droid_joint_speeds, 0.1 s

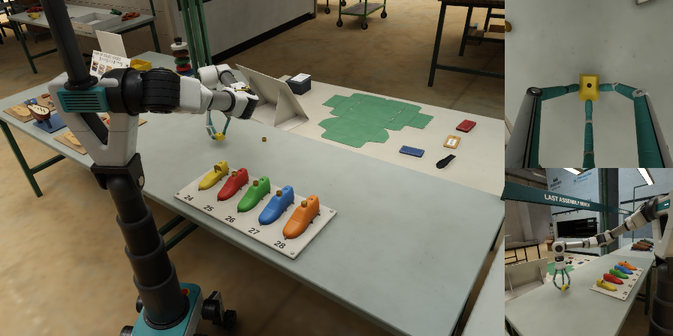R joints 56 27 -56 66 -124 92 106, 618 -142 48, 0 0 -100, -25 97 0, 36, tips 0 -27 199, 23 15 199, -17 10 197. Torso joints 493. Base. Camera -930 -678 954, 80 20 -57, 18 -98 -10

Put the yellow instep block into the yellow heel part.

[-0.08, 0.61, -0.11, 1.17, 0.38, 0.19, -0.99, 0.88, 0.000, 0.000, 0.000, 0.000, 0.000, 0.000, 0.000, 0.000, 0.000, 0.000, 0.000, 0.000, 0.00]
